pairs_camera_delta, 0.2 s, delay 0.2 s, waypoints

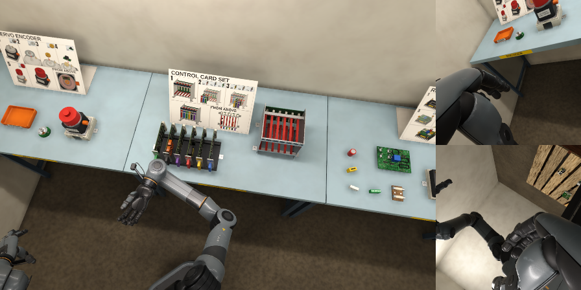R -348 251 1051, -32 34 -89, -23 88 42, 40, tips 17 19 123, 26 75 125, 6 75 124, -15 75 121. L -714 381 1073, 0 38 92, 55 77 -32, 96, tips 17 13 122, 29 -106 123, 6 -107 125, -18 -107 121. Base. Camera 1368, 0 -38 -93

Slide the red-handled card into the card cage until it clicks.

R: position x=+20 y=-14 z=-3 rotation rx=-25.7 ry=-3.6 rz=-6.1 grip=+1 thumb thumb_x=+0 thumb_y=+0 thumb_z=+0 index index_x=+0 index_y=+0 index_z=+0 ring ring_x=-1 ring_y=+1 ring_z=+0 | L: position x=+0 y=+0 z=-1 | base forward=+0 left=+0 turn_left=+0.0
